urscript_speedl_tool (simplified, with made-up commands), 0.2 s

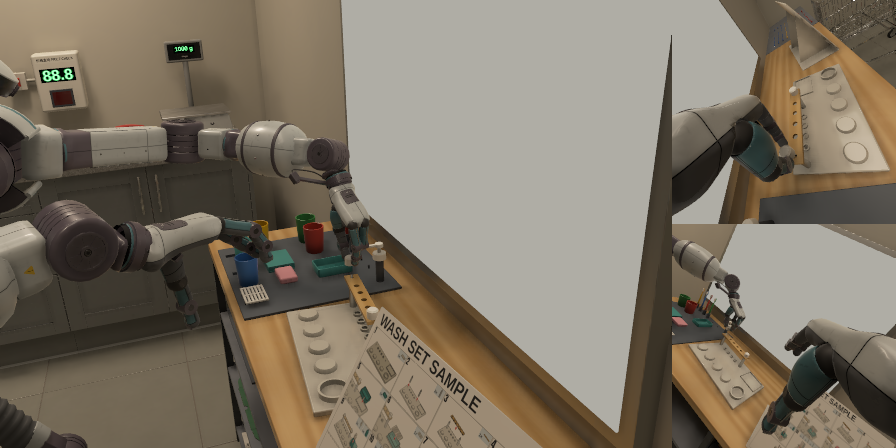R -190 413 845, 34 89 31, 67 -47 58, 119, tips 21 -14 152, 30 130 154, 6 130 155. L 2 615 1372, -1 100 1, -54 -1 84, 9, tips 21 -37 153, 23 -78 155, 9 -56 79. Base. Camera 762, -2 36 93, 100 5 0

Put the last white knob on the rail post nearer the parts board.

right: speedl(in_tool([0.000, 0.000, 0.000, 0.00, 0.00, 0.00]), a=5)
right: rq_move(0)
right: set_thumb([0.000, 0.000, 0.000])
right: set_index([0.000, 0.000, 0.000])
right: set_middle([0.000, 0.000, 0.000])
left: speedl(in_tool([0.006, -0.024, 0.048, 0.01, -0.01, -0.06]), a=5)
left: rq_move(255)
left: set_thumb([0.000, 0.000, 0.000])
left: set_index([0.000, 0.000, 0.000])
left: set_middle([0.000, 0.000, 0.000])
set_base([0.000, 0.000, 0.00])
